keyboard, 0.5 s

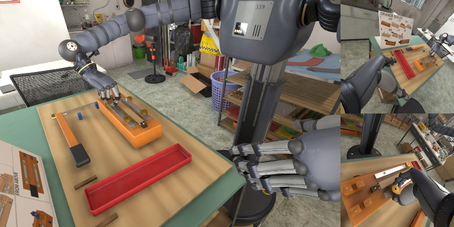R -245 342 628, 0 100 0, 95 0 -31, 21, tips 15 28 124, 24 64 125, 7 63 125, -10 43 56, -22 42 51. L 148 187 212, -19 57 80, 92 -18 34, 96, tips 15 12 123, 21 -106 124, 4 -106 125, -13 -107 122, -28 -104 102. Base. Camera 441, -2 54 84, 100 3 0

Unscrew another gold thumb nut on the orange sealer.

R> e56 z5 thumb 0 -1 0 index 0 3 0 middle 0 3 0
